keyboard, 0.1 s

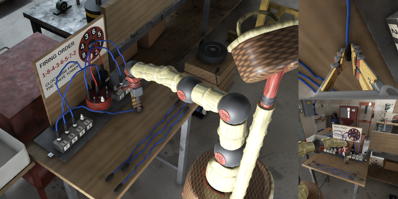R -68 1418 1381, 6 100 3, -39 0 92, 17. Base. Camera 1440, 0 70 71, 100 0 0

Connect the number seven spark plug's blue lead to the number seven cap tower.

> a1 r9 x16
